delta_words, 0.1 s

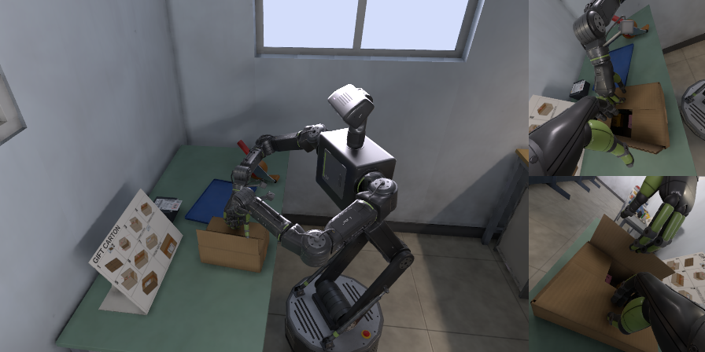R -126 1057 1170, 0 100 -1, -32 -1 -95, 17, tips 15 31 125, 21 62 126, 4 62 125, -12 63 122, -27 65 109. L -96 962 1039, 3 99 -13, 38 -13 -92, 78, tips 15 -1 124, 21 -92 125, 4 -95 125, -12 -95 122, -28 -97 106. Base. Camera 1177, -1 57 82, 100 1 0

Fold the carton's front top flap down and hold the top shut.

R down 11 away 1 tipaway 0 close 15t499506499i500500500m500500500r500499500l500500499 L right 8 down 2 near 7 tipnear 1 cw 9 close 19t500491500i500512500m500512500r500512500l501510503 B500500500
